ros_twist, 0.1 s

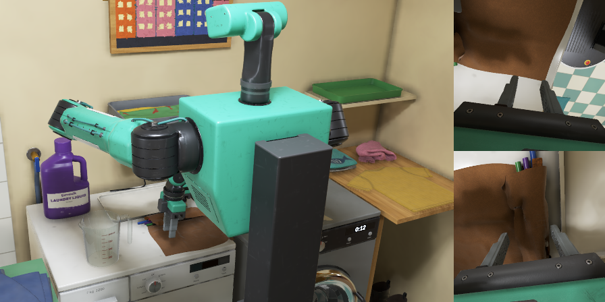R 582 -37 38, 0 8 -100, 100 1 0, 72. L 422 59 69, 1 10 -99, -100 3 -1, 39. Base. Camera -1005 691 991, 80 -47 -38, -49 -87 5

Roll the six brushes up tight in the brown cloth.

right_twist: {linear: {x: -0.072, y: -0.057, z: 0.059}, angular: {x: 0.00, y: 0.00, z: 0.00}}
right_gripper: {position: 0.067}
left_twist: {linear: {x: -0.009, y: 0.008, z: -0.008}, angular: {x: 0.00, y: 0.00, z: 0.00}}
left_gripper: {position: 0.039}
cmd_vel: {linear: {x: 0.000, y: 0.000}, angular: {z: 0.00}}
